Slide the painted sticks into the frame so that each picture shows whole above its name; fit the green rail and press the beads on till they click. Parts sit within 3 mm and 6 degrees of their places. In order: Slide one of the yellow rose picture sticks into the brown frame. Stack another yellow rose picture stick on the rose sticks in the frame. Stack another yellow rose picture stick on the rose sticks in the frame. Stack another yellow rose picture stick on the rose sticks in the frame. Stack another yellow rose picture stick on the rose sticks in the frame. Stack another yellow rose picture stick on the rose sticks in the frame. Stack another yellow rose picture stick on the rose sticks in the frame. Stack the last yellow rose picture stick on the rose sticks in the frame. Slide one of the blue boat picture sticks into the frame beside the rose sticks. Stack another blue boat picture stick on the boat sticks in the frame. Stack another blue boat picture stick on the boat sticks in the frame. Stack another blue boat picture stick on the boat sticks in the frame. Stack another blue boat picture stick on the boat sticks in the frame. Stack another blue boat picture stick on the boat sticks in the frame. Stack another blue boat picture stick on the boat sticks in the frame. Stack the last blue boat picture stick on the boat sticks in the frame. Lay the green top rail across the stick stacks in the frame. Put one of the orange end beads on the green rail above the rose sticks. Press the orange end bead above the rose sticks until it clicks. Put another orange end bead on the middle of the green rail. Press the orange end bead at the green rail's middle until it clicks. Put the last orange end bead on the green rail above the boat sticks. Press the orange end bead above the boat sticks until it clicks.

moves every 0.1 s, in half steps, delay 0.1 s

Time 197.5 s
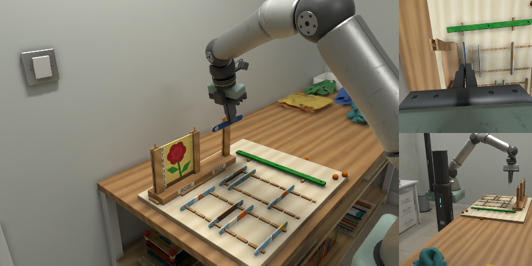C523 R526595491519596520573499432003e556512407

R451494545
R473498525
hold
hold
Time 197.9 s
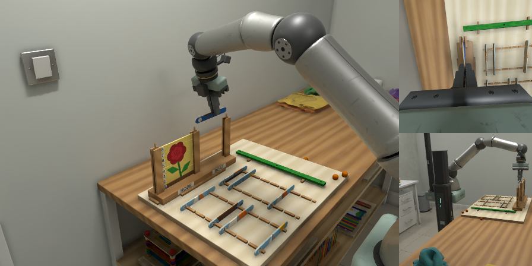C523 R513593502519596520573499432003e550523415

hold
R500518500
R500536500
R500544500
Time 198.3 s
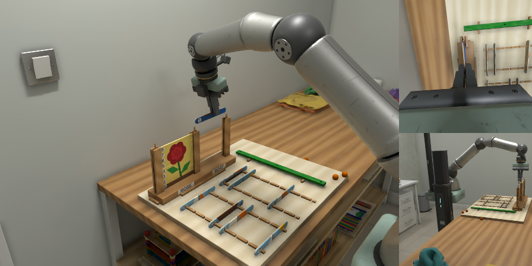C523 R513594502519596520573500432003e550523415

R500548500
R500562500
R500576500
R500586500
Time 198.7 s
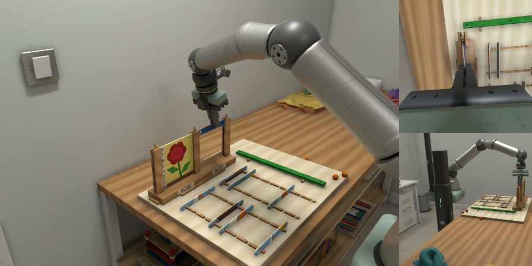C523 R513605503519596520573500432003e548526417

R500590500
R503588501
R501582502
R500564500
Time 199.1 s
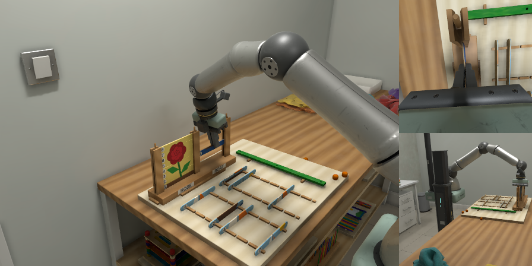C523 R513625503519596520573500432003e544532419

R499542498
R500520500
R500506500
hold
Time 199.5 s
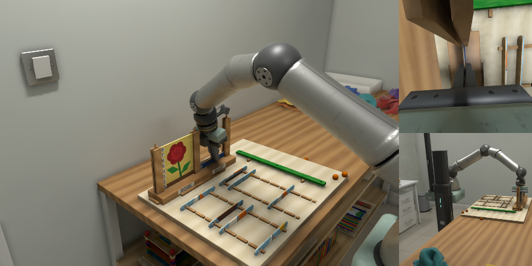C523 R513635502519596520573500432003e542537421

hold
R500500500500500500517
hold
hold
hold
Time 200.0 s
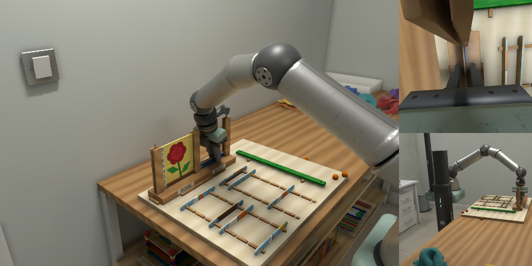C523 R513635502519596520573500432020e542537421

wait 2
R500476500e502488489
R505450496e506472483
R522440479
R539448461
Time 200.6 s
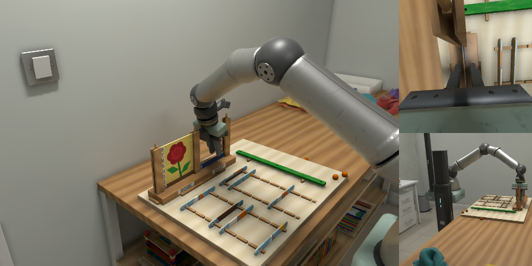C523 R513630502519596520573500432020e543534419

R539472435
R531498415
R517510405
R505510403
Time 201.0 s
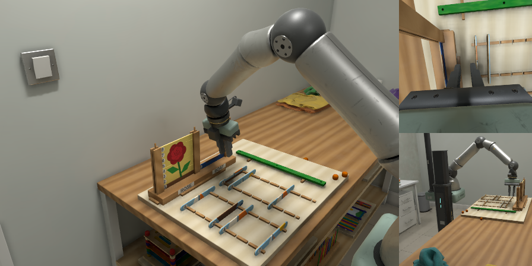C523 R521624486518596520573500432020e548520409

R501510403
R498510402
R498510402
R498512402
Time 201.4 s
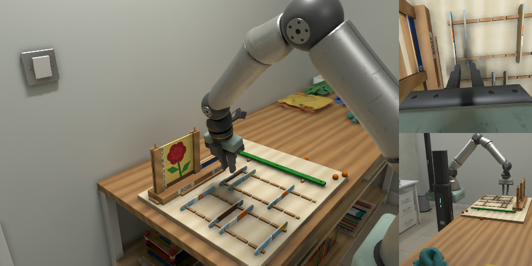C523 R522626464518596520573500432020e549512396

R499516404
R498522406
R498524423
R498524445
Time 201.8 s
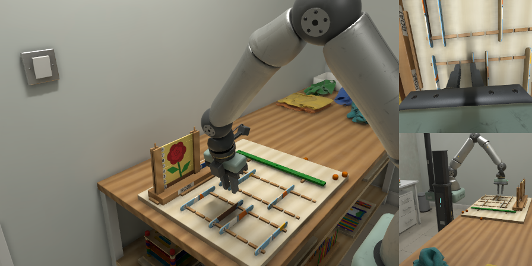C523 R522629446519596520573500432020e550508384

R500516472
R501506491
hold
hold
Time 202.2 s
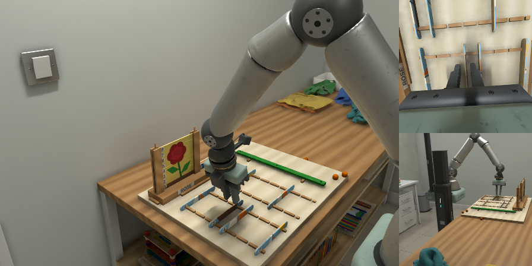C523 R522633438519596520573500432020e549508381

R498526501
R498548501
R500542500
R502522499
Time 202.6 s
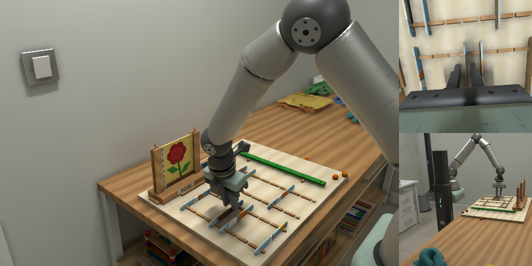C523 R521639438519596520573500432020e546511382

R500510500
hold
hold
R500498500500500500480
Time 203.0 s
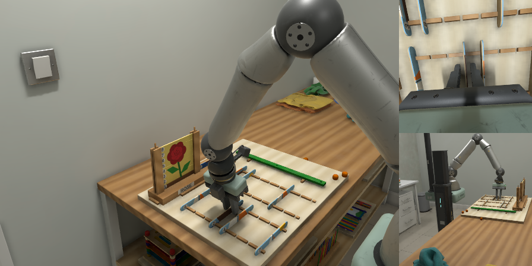C523 R521641438519596520573500432020e544513383

hold
hold
hold
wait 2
R501476502
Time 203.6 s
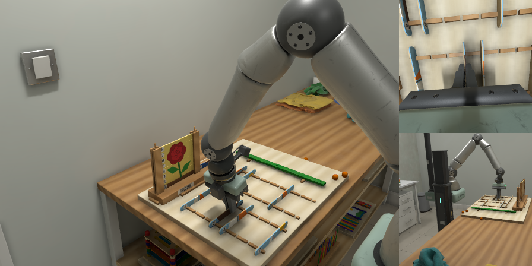C523 R521641438519596520573500432003e544513383

R501450504
R499428513e537468485
R496416527e541470488
R493416543
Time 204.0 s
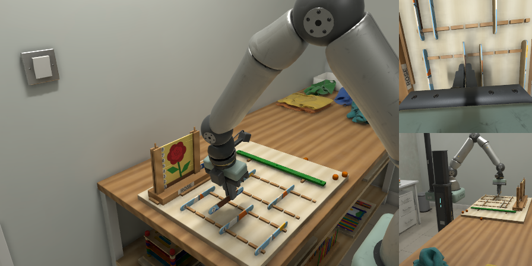C523 R521629440519596520573500432003e550508381

R493422559
R491430566
R492434572
R490440579
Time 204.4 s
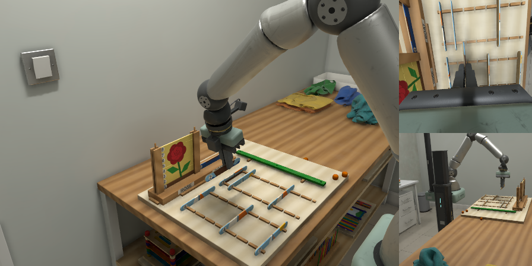C523 R520614451519596520573500432003e556504384

R489448582
R490452583
R488456586
R487462589
